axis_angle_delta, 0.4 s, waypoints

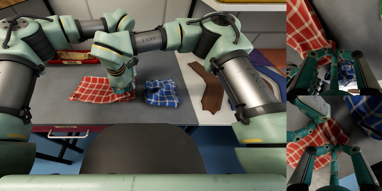R 435 87 831, 26 -2 -97, -92 -32 -24, 2, tips 0 -10 143, 7 4 143, -7 4 142. L 524 79 824, -11 1 -99, 98 -17 -11, 2, tips 0 9 143, 8 -5 142, -7 -4 141. Base. Head 0 52. Camera 101 1 1207, 62 0 -79, 0 -100 0

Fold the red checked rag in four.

right position: -0.2 0.5 1.8; rotation: -0.03 0.93 0.38 1.3; gripper: 1.7; thumb: 0.0 1.9 -1.2; index: -2.5 -1.4 -2.1; middle: 2.5 -1.3 -2.0
left position: 0.3 0.5 2.5; rotation: -0.01 1.00 0.00 3.7; gripper: 1.5; thumb: 0.0 -1.8 -1.2; index: -2.5 1.4 -2.0; middle: 2.3 1.4 -1.9
base: 0.0 0.0 0.0
